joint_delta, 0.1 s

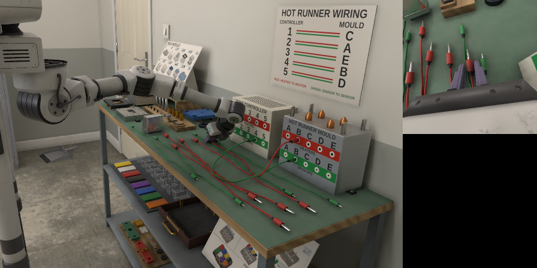R joints -31 94 114 64 113 98 -127, 870 171 16, -4 71 -70, 100 5 -1, 21. Torso joints 633. Base. Camera 147 -995 505, 48 82 -32, 87 -50 3

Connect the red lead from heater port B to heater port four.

R500499500499500499501479 B500500500
